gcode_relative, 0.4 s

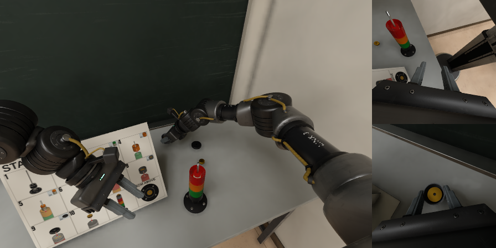R 734 -109 50, 45 46 -77, 72 -70 0, 49. L 349 39 241, -32 -56 -77, -87 50 0, 40. Base. Head -17 41. Camera 132 -24 659, 72 -22 -66, -29 -96 0

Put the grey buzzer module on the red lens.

T1 G91 G1 X-56.3 Y-6.5 Z70.2 A-0.1 B-0.1 C11.2 S42.0
